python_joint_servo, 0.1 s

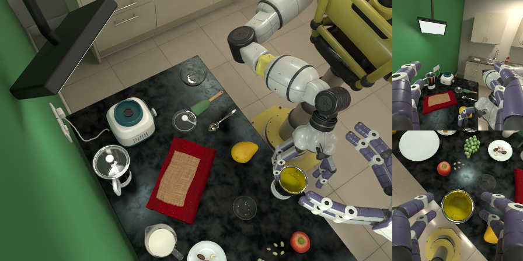R joints 77 -12 -70 91 -124 92 -48, 572 352 1002, 30 37 -88, 78 -62 1, 135, tips 29 -80 235, 29 80 235, -29 80 235, -29 -80 235. L joints 49 50 4 101 -61 78 -113, 675 413 1399, 36 -93 -7, -93 -36 8, 202, tips 29 117 235, 29 -117 234, -29 -117 234, -29 117 234. Torso joints 605. Camera 1149 446 2122, -25 -35 -90, -88 47 6
right.servo_j([1.349, -0.216, -1.225, 1.590, -2.160, 1.605, -0.830])
right.gripper.move(0.135)
right.move_thumb(0.029, -0.080, 0.235)
right.move_index(0.029, 0.080, 0.235)
right.move_middle(-0.029, 0.080, 0.235)
right.move_ring(-0.029, -0.080, 0.235)
left.servo_j([0.847, 0.866, 0.072, 1.761, -1.064, 1.353, -1.964])
left.gripper.move(0.202)
left.move_thumb(0.029, 0.117, 0.235)
left.move_index(0.029, -0.117, 0.234)
left.move_middle(-0.029, -0.117, 0.234)
left.move_ring(-0.029, 0.117, 0.234)
torso.move(0.605)

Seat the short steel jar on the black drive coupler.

right.servo_j([1.342, -0.213, -1.228, 1.589, -2.158, 1.598, -0.834])
right.gripper.move(0.133)
right.move_thumb(0.029, -0.078, 0.235)
right.move_index(0.029, 0.079, 0.235)
right.move_middle(-0.029, 0.079, 0.235)
right.move_ring(-0.029, -0.079, 0.235)
left.servo_j([0.846, 0.866, 0.073, 1.762, -1.064, 1.353, -1.964])
